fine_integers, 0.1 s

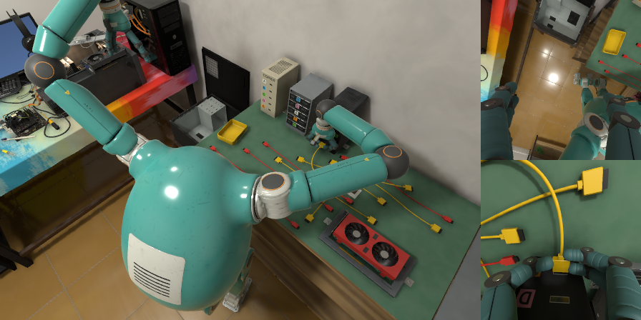R 521 -296 829, 16 -6 -99, 23 97 -3, 14, tips 0 -18 130, 12 11 129, -12 17 131. L 327 389 1221, 0 0 -100, 0 -100 0, 126, tips 0 75 145, 12 -74 147, -12 -74 147. Base. Camera -296 -333 1722, 55 28 -79, 41 -91 -4
52086,-29602,82927,3465,29555,-668,1448,0,-1775,12952,1151,1097,12872,-1152,1668,13125,32726,38948,122108,31408,8,33,12610,0,7514,14544,1152,-7407,14654,-1151,-7407,14654,0,0,0

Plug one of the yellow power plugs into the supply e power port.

53320,-29977,82934,3491,29494,-644,4,0,-380,12157,1152,320,12491,-1151,274,12437,32889,38917,122073,31413,7,6,12610,0,7514,14544,1152,-7407,14654,-1151,-7407,14654,7,-1,2
